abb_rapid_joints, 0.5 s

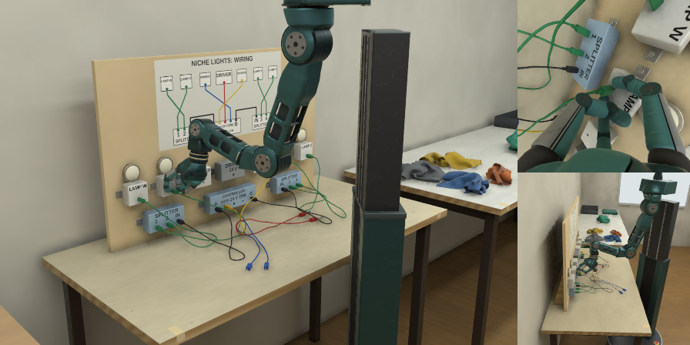R joints 34 13 97 10 -106 14, 485 -250 172, 57 -38 -73, 44 -60 66, 35, tips 0 30 106, 20 12 152, -21 12 152. Torso joints 839. Base. Camera 151 1479 735, 4 -96 -28, -100 -4 -1
MoveAbsJ [33.7,12.9,97.5,9.6,-106.0,14.4], vmax, fine, tool0;
g_MoveTo 34.7;
Set_thumb [0.0,29.6,106.3];
Set_index [20.5,11.8,152.2];
Set_middle [-20.5,11.8,152.5];
Set_torso [838.7];
Set_base [0.0,0.0,0.0];

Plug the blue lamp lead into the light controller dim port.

MoveAbsJ [39.4,1.9,113.8,9.2,-112.7,-2.6], vmax, fine, tool0;
g_MoveTo 34.2;
Set_thumb [0.0,29.5,105.8];
Set_index [20.4,11.5,152.3];
Set_middle [-20.2,11.4,152.3];
Set_base [0.2,0.0,0.0];
